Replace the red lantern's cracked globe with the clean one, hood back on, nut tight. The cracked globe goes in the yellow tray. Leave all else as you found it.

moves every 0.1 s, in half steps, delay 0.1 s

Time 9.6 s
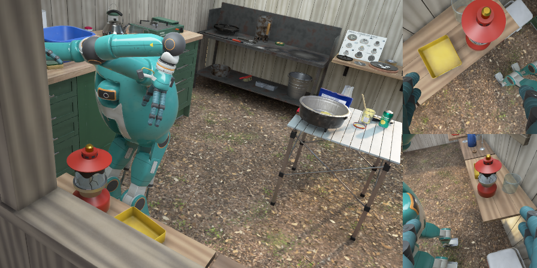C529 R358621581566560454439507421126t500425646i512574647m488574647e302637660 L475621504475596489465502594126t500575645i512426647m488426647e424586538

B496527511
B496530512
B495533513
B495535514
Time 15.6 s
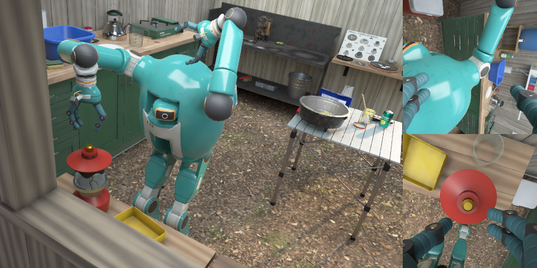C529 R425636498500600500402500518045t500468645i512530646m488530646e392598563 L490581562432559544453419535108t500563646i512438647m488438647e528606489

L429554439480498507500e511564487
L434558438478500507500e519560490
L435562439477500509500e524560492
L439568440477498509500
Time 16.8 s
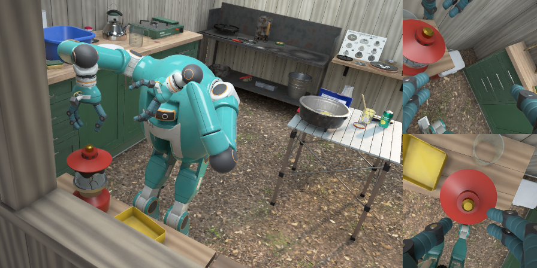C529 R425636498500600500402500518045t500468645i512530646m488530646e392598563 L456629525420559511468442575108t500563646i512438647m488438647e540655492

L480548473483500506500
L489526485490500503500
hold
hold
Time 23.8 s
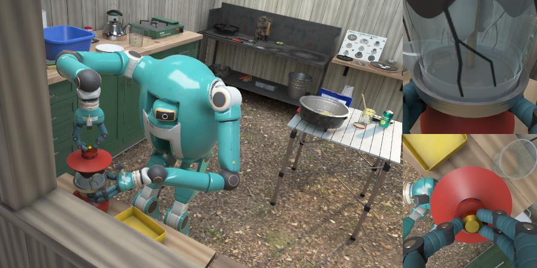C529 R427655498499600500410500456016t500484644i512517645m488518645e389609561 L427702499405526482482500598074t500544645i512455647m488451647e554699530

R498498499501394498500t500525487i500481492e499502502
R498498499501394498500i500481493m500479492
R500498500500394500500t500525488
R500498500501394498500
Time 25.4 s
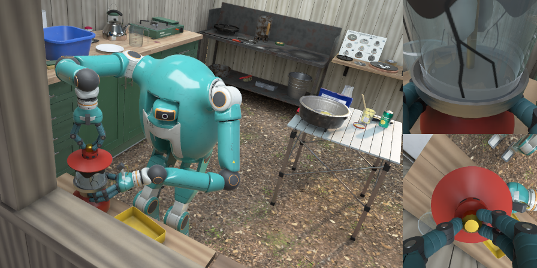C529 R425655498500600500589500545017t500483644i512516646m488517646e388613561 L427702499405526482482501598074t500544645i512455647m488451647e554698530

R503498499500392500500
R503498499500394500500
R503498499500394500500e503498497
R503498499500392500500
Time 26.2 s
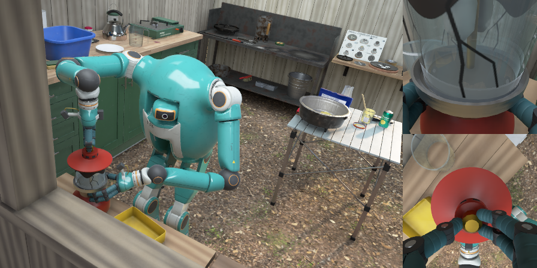C529 R426655497500600500465500594018t500483644i512517646m488518646e389615560 L427702499405526482482500598074t500544645i512455647m488451647e554699530

R500500500500490500500t500498500i500502500m500502500
Rt500497500i500503500m500503500
Rt500497500
hold
hold
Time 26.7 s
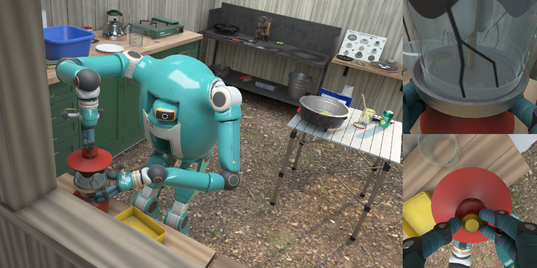C529 R426655497500600500461500592025t500479645i512521646m488522646e389615560 L427702499405526482482500598074t500544645i512455647m488451647e554699530

Ri500501500
Rt500499500i500502500m500501500
R498500499t500498500
Rm500501500
Ri500501500
Rm500501500
hold
R500500500500508500500t500499500
R499500502500524500500e499494502
R499500502500550500500
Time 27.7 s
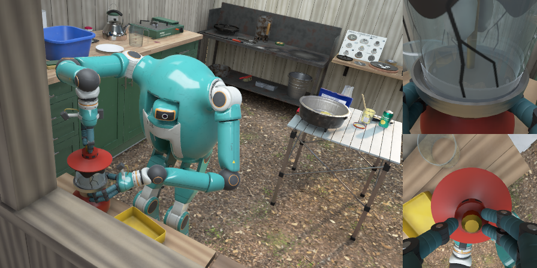C529 R426655497500600500465500594030t500476645i512523646m488523646e389614560 L427702499405526482482501598074t500544645i512455647m488451647e554698530

R500500500500582500500
R500502500500602500500
R500500500500608500500e500492500
R498500499500610500500
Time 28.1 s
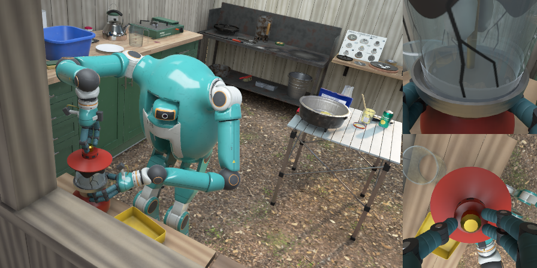C529 R426655498500600500516500599030t500475645i512523646m488523646e389614561 L427702499405526482482500598074t500544645i512455647m488451647e554698530

R498500499499610502500
R500500500499610502500
R502500501500610500500e499494502
R500500500500610500500
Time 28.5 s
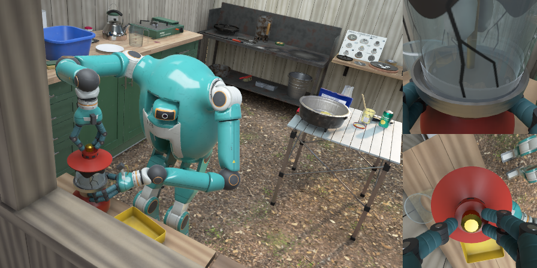C529 R426655498500600500588500547030t500475645i512523646m488523646e389613561 L427702499405526482482501598074t500544645i512455647m488451647e554698530

R499498502500610500500
R499500502500610500500
R500500500499610502500e499492502
R500500500499612502500
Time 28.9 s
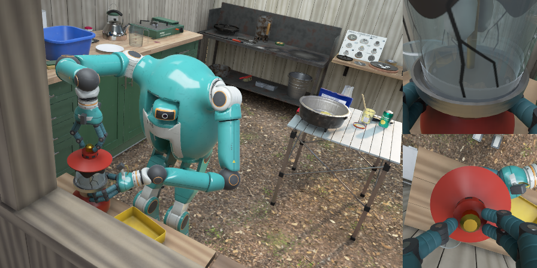C529 R426655498500600500598500479030t500475645i512523646m488523646e388613561 L427702499405526482482501598074t500544645i512455647m488451647e554698530

R500500500500612500500
R500502500500610500500
R500500500500610500500e499492502
R502500501500612500500
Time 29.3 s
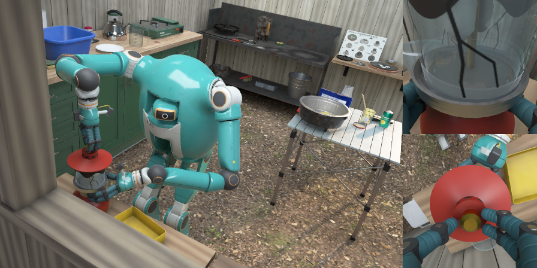C529 R426655498500600500543500410030t500475645i512523646m488523646e388611561 L427702499405526482482501598074t500544645i512455647m488451647e554698530

R500500500499610502500
R500500500499610502500e500492500
R501500498500612500500
R501500498500610500500
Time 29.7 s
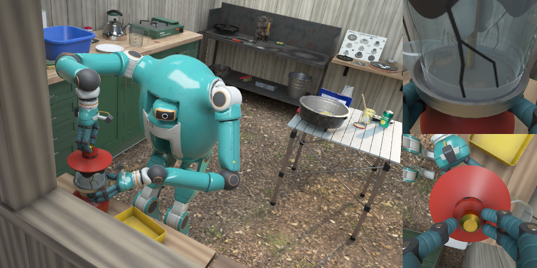C529 R426655498499600500474500404030t500475645i512523646m488523646e388610561 L427702499405526482482501598074t500544645i512455647m488451647e554698530

R501500498499610502500e501490503
R500500500499610502500
R500498500500610500500
R500500500500612500500
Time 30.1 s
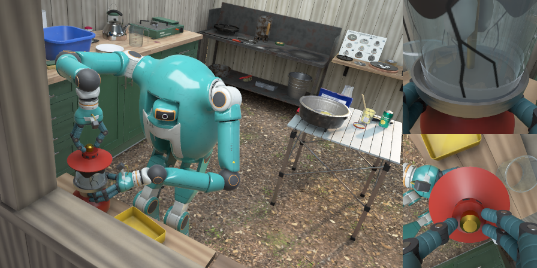C529 R426655498500600500407500462030t500475645i512523646m488523646e389608562 L427702499405526482482501598074t500544645i512455647m488451647e554699530

R501500498499610502500e501490503
R501502498499610502500t500504500i500495500m500496500
R499500497499610502500
R498500499500588500500m500496500
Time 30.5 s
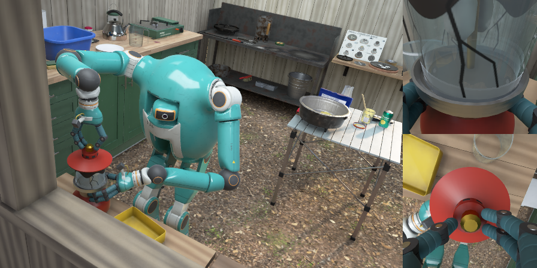C529 R426655498500600500409500541027t500477645i512521646m488522646e389607562 L427702499405526482482501598074t500544645i512455647m488451647e554699530

R500500500500542500500t500504500i500495500m500495500
Ri500495500
R500500500500500500500t500499500i500495500m500495500
Rt500502499i500498499m500498499
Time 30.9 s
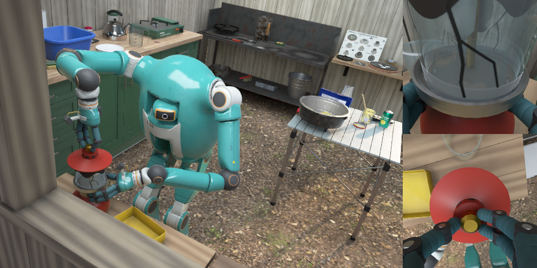C529 R426655498500600500425500566021t500479645i512517647m488518647e389607562 L427702499405526482482501598074t500544645i512455647m488451647e554699530

R501500498500492500500t500508498i500495498m500495498
R503500499500476500500t500513496i500492497m500492497e502496501
R501500498500450500500t500513496i500492497
R500500500501418498500t500512496i500490497m500490497
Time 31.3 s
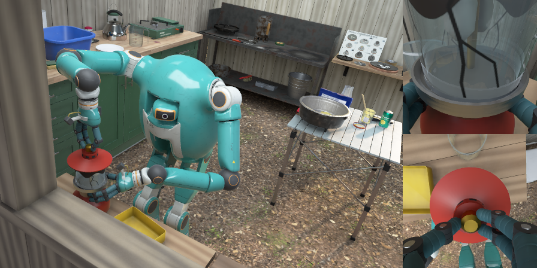C529 R426655498500600500414500551018t500481645i512516647m488518646e389607562 L427702499405526482482501598074t500544645i512455647m488451647e554698530

R500500500501398498500
R500500500500392500500e501502498
R500500500500390500500
R501500498501390498500
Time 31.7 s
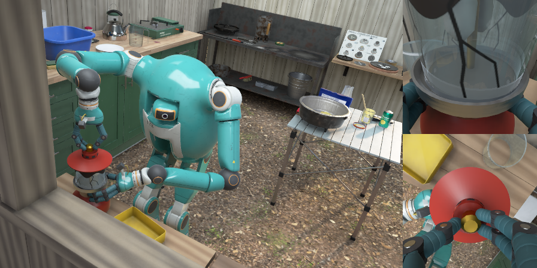C529 R426655498499600500401499486018t500481645i512516647m488517646e389608562 L427702499405526482482501598074t500544645i512455647m488451647e554698530

R501500498501390498500
R501500498501390498500
R501500498501390498500e500502500
R501500498501390498500
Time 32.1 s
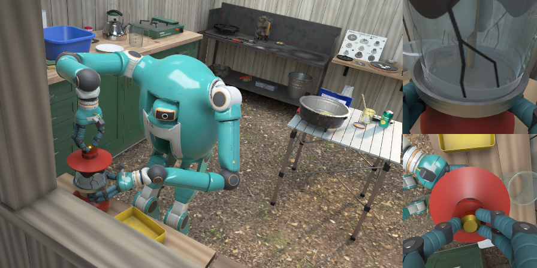C529 R426655498500600501450501413018t500481645i512515647m488517646e389610561 L427702499405526482482500598074t500544645i512455647m488451647e554698530

R501500498500390500500
R501500498500390500500
R500500500501390498500
R501500498501390498500e500500500
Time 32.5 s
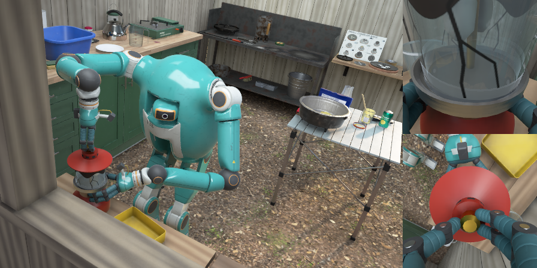C529 R426655498499600500519501402018t500480645i512515646m488516646e389611561 L427702499405526482482500598074t500544645i512455647m488451647e554698530

R501500498501390498500t500514495m500492497
R501500498501392498500
R501500498500390500500
R503500499500390500500
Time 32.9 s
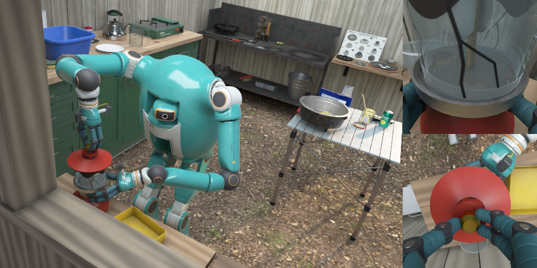C529 R426655498500600500589500454018t500480645i512515647m488516646e389612561 L427702499405526482482500598074t500544645i512455647m488451647e554699530

R502500501501390498500e500500500
R500500500501388498500
R501500498501390498500
R503500499500390500500
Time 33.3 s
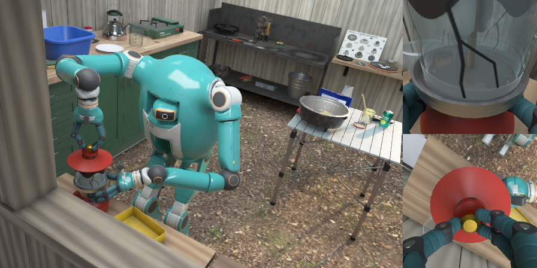C529 R426655498500600501595500532018t500480645i512515647m488516646e389613561 L427702499405526482482501598074t500544645i512455647m488451647e554699530

R503500499500390500500e503500499
R502500501501390498500
R501500498501390498500
R501500498501390498500
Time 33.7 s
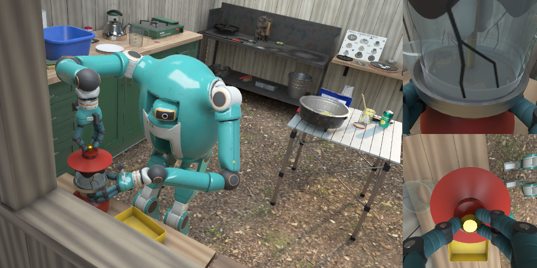C529 R426655498500600500542500591018t500481645i512515647m488516646e389614560 L427702499405526482482501598074t500544645i512455647m488451647e554698530

R502500501501390498500e500498500
R502500501500390500500
R502500501500412500500t500507498i500495499m500496499
R500500500500452500500t500501500i500499500m500499500
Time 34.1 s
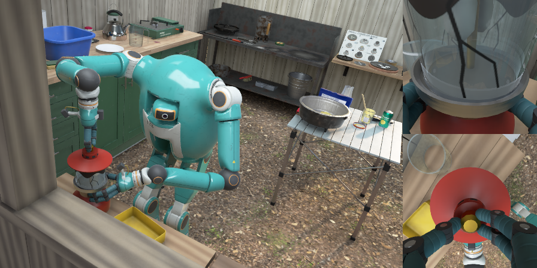C529 R426655498499600500475500597018t500481645i512515647m488517646e389614560 L427702499405526482482501598074t500544645i512455647m488451647e554698530

R500500500500482500500t500498500i500501500m500501500
Rt500497500i500503500m500503500
Rt500496500i500504500m500504500
Rt500496500i500507500m500505500
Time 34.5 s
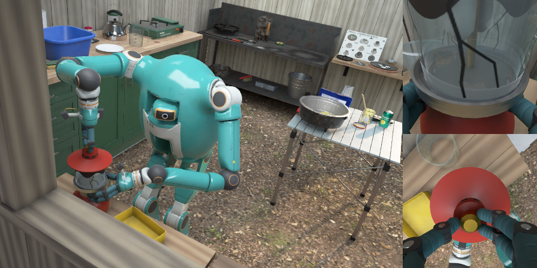C529 R426654498499600500462500592024t500478646i512519647m488520647e389614560 L427702499405526482482501598074t500544645i512455647m488451647e554698530

Rt500498500i500506499
Ri500503500
R501500498500508500500i500501500
R501500498500522500500
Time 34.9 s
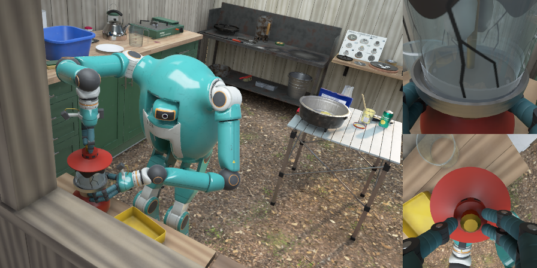C529 R426655498499600500462500593031t500475646i512524647m488523647e389614560 L427702499405526482482501598074t500544645i512455647m488451647e554698530

R501500498500550500500
R500500500500582500500
R500500500500602500500e499494502
R498500499499610502500
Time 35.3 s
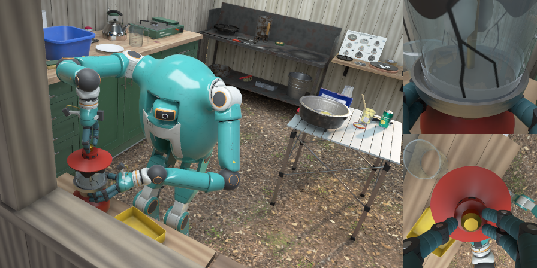C529 R426655498500600500516500599031t500475646i512524647m488523647e389614560 L427702499405526482482501598074t500544645i512455647m488451647e554698530

R498500499499612502500
R500502500500610500500
R500500500500610500500e497494501
R500500500500608500500
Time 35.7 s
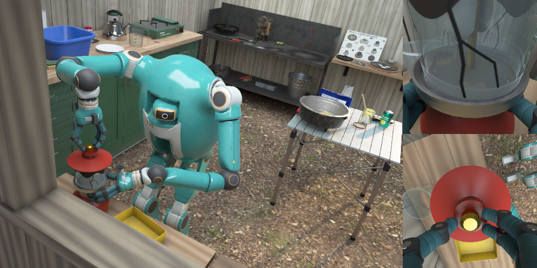C529 R426655498500600500583500556031t500475646i512524647m488523647e389613560 L427702499405526482482501598074t500544645i512455647m488451647e554698530

R500500500499608502500
R499498502499610502500
R499500502499612502500e499492504
R500500500500610500500
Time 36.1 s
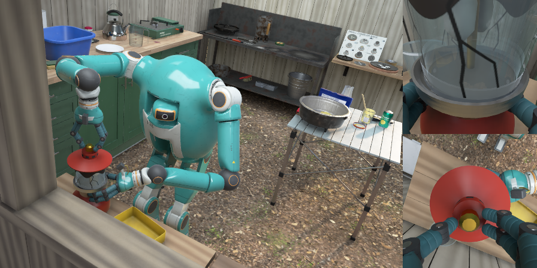C529 R426654498500600500599500489031t500475646i512524647m488523647e389613561 L427702499405526482482501598074t500544645i512455647m488451647e554699530

R500500500500610500500
R500502500500612500500
R500500500499610502500e499492502
R500500500499608502500
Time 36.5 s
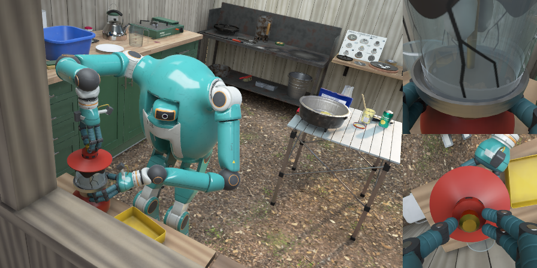C529 R426654498500600500552501415031t500475646i512524647m488523647e389611561 L427702499405526482482501598074t500544645i512455647m488451647e554698530

R502500501500610500500
R502500501500610500500e499492502
R501500498499612502500
R501500498499612502500
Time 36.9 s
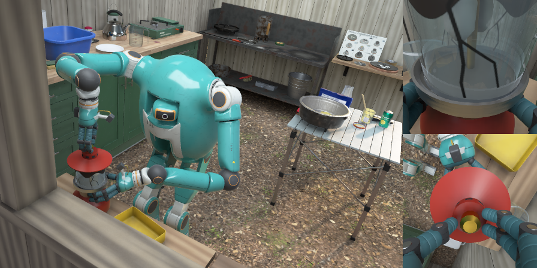C529 R426654498500600500474500403031t500475646i512524647m488523647e389610561 L427702499405526482482501598074t500544645i512455647m488451647e554699530

R500500500500610500500
R500500500500608500500e499492504
R501500498499610502500
R501500498499612502500
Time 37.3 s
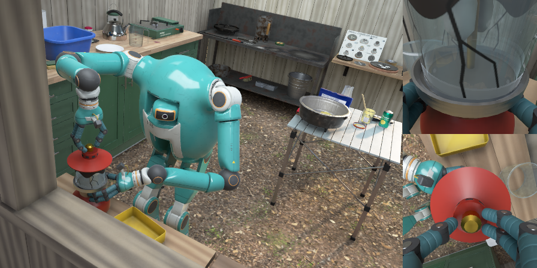C529 R426654498500600501417500444031t500475646i512524647m488523647e389609561 L427702499405526482482501598074t500544645i512455647m488451647e554699530

R500500500499610502500
R498500499499610502500e500490504
R499500497500612500500t500506500i500494500m500495500
R501500498500610500500
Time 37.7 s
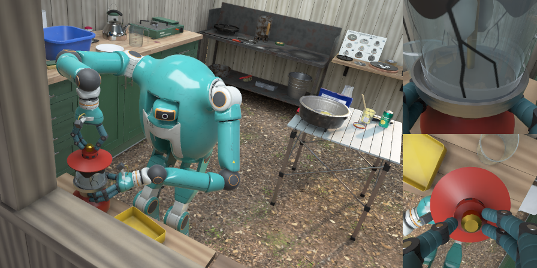C529 R426654498500600500405500531029t500476646i512523647m488523647e389607562 L427702499405526482482501598074t500544645i512455647m488451647e554698530

R500504500500586500500t500506500i500494500m500495500
R500500500499542502500t500506500i500494500m500495500
Rt500502499i500498499m500499499
R500500500500500500500t500507497i500495498m500495498
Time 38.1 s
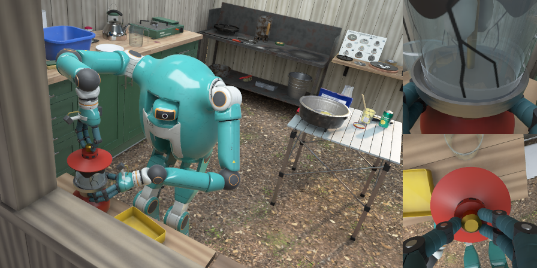C529 R426654498500600500424499565020t500481646i512518648m488519647e389607562 L427702499405526482482501598074t500544645i512455647m488451647e554698530

Rt500511495i500492496m500492497
R500500500500492500500t500514494i500489496m500490496
R500498500500478500500t500513495m500490497e500494500
R500498500500450500500
R500498500500418500500
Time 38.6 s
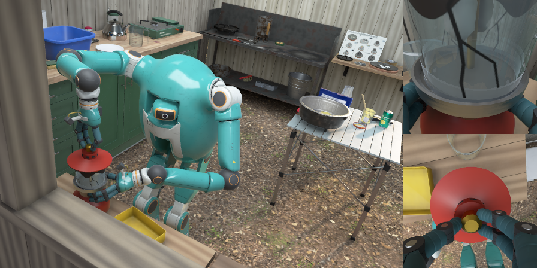C529 R426655498500600500419500559018t500482645i512517646m488518646e389607562 L427702499405526482482501598074t500544645i512455647m488451647e554698530

R500498500501398498500
R500498500501392498500e500504500
R500498500501390498500
R500498500501390498500
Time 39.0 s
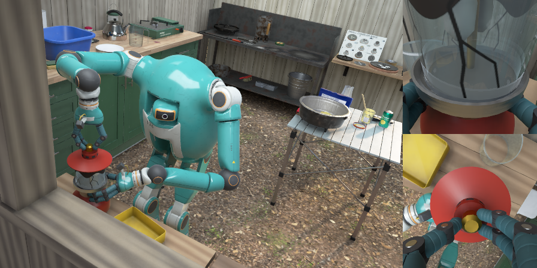C529 R426655498500600500401500485018t500482645i512517646m488518646e389608561 L427702499405526482482501598074t500544645i512455647m488451647e554698530

R500498500501390498500
R500498500498388499500e497502501
R498498499498390499500
R498498499501388498500
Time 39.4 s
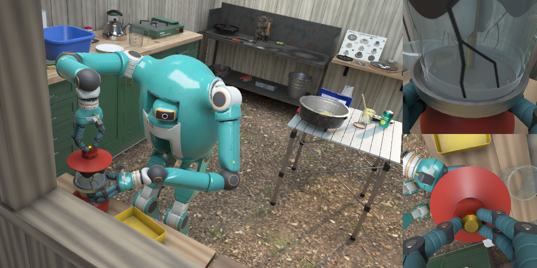C529 R426655498500600500435500424018t500482645i512517646m488518646e389610561 L427702499405526482482501598074t500544645i512455647m488451647e554698530

R501498498503390499500
R501498498501390498500e500502500
R501498498501390498500
R501498498500388500500
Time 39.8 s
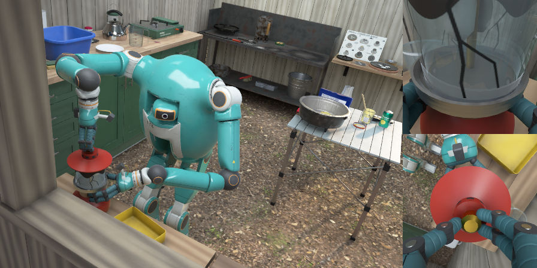C529 R426655498500600500510500400018t500482646i512517646m488517646e389611561 L427702499405526482482500598074t500544645i512455647m488451647e554698530

R501498498500390500500
R501498498501390498500
R501498498501390498500e503498499
R501498498500390500500
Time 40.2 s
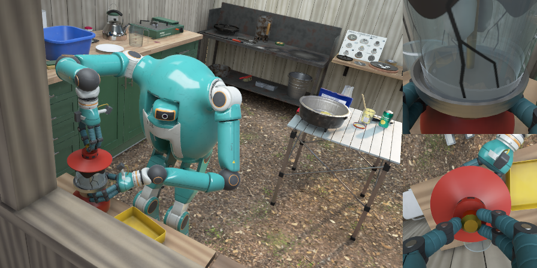C529 R426654498500600500579500438018t500482646i512517646m488517646e389613561 L427702499405526482482501598074t500544645i512455647m488451647e554698530

R503498499500388500500
R503498499501390498500
R503498499501388498500
R503498497500390500500e503498497
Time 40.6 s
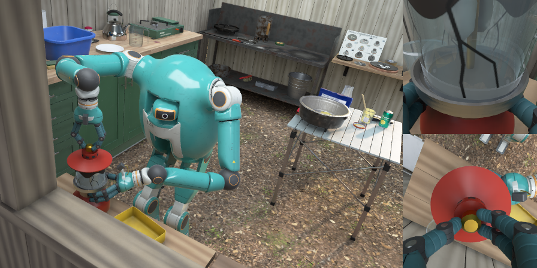C529 R426654498500600500597500525018t500482646i512517646m488517646e389614561 L427702499405526482482501598074t500544645i512455647m488451647e554698530

R503498499500390500500
R503496499500390500500
R503494499501390498500
R503494499501390498500e503496499
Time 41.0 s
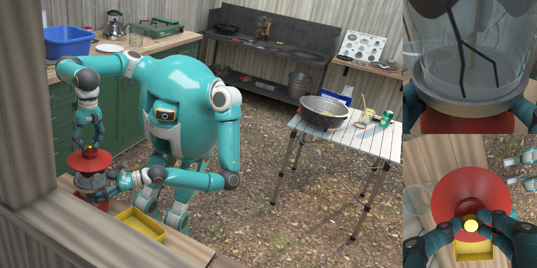C529 R426654497500600500549500587018t500482646i512517647m488517646e389614560 L427702499405526482482501598074t500544645i512455647m488451647e554699530

R503492499500390500500
R502490501500390500500
R502490501500414500500
R502492501500458500500
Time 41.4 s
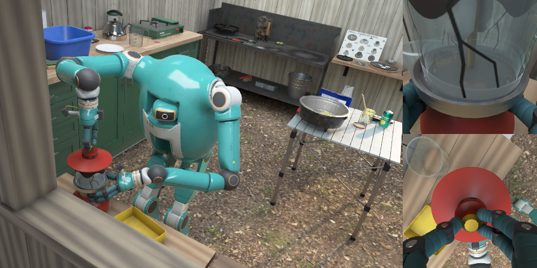C529 R426654497500600501472499596018t500482646i512517647m488518647e389614560 L427702499405526482482501598074t500544645i512455647m488451647e554699530

R502492501
hold
hold
R502494501t500507497i500495498m500495498
R502496501500504500500t500499500i500499500m500499500
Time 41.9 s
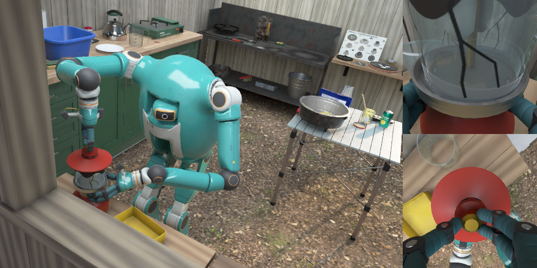C529 R426654497499600500462499593018t500482646i512518647m488518647e389614560 L427702499405526482482501598074t500544645i512455647m488451647e554699530

Rt500498500i500501500m500501500
R502500501500506500500t500497500i500502500m500503500
R500504500500510500500t500497500i500503500m500504500
R498508499500514500500t500496500i500504499m500505500
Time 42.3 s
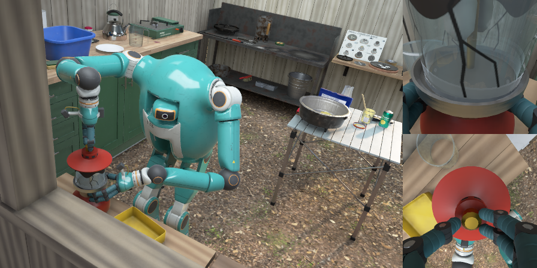C529 R426654497500600500467500594025t500479646i512521647m488521647e389614560 L427702499405526482482501598074t500544645i512455647m488451647e554698530

R498504499500522500500i500504499m500503500
R500502500500536500500 Lt500478497m500517498
R500500500500566500500i500501500e499492502
R498502499500592500500
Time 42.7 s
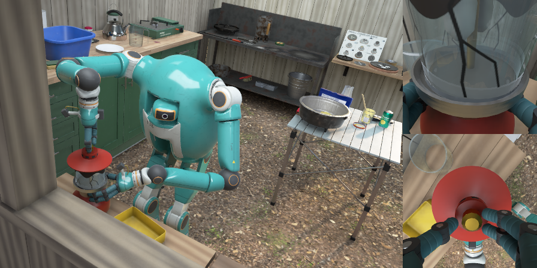C529 R426654497500600500496500600031t500476646i512524647m488524647e389614560 L427702499405526482482501598074t500544645i512455647m488451646e554698530

R498500499500606500500
R500500500500610500500
R500500500499608502500e499492502
R499500502499608502500
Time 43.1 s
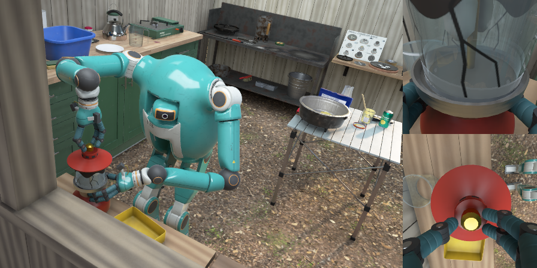C529 R426654497500600500568500574031t500476646i512524647m488524647e389613560 L427702499405526482482501598074t500544645i512455647m488451646e554698530

R497498501500610500500
R500500500500610500500
R500500500500610500500e500494500
R500500500500608500500
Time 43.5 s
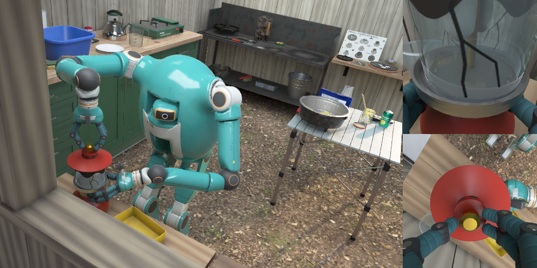C529 R426654498500600500600500502031t500476646i512524647m488524647e389613561 L427702499405526482482501598074t500544645i512455647m488451646e554698530

R499498502500608500500
R499500502500610500500
R500500500499608502500e502492501
R500502500499608502500
